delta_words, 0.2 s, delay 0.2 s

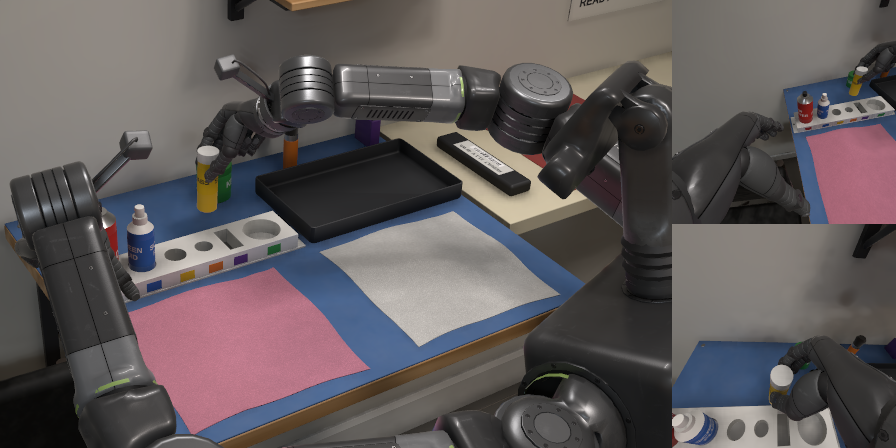R -137 748 1330, -49 86 -12, -23 0 97, 22, tips 15 27 124, 24 64 125, 6 64 125, -9 41 58, -21 39 52. L -225 689 985, 33 89 31, 69 0 -72, 96, tips 15 12 123, 21 -106 124, 4 -106 125, -13 -107 122, -28 -104 102. Base. Camera 880, 3 53 85, 100 -5 0

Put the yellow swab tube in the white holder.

R left 36 down 17 near 69 tipaway 0 close 15t502516495i499492498m500491497r499501499l500501499 L right 0 tipaway 0 B500500500
